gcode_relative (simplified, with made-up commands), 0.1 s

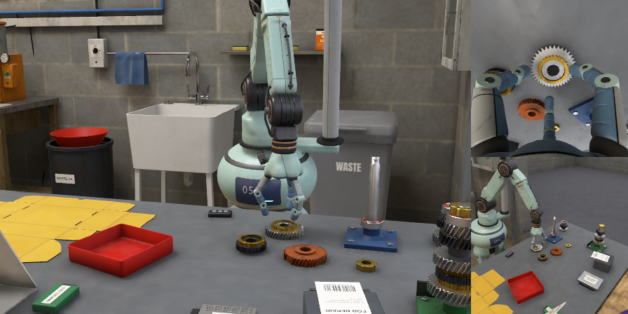R 398 133 65, 0 -1 -100, -31 95 0, 70, tips 0 -43 146, 38 21 147, -37 21 146. Base. Camera 1669 333 487, -95 -24 -22, -24 97 -1

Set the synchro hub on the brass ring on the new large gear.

G91 G1 X17.8 Y-9.0 Z6.4 A0.0 B0.0 C-1.6 S85.3
M100 (thumb) 0.0 -1.0 0.0
M100 (index) 1.0 0.5 0.0
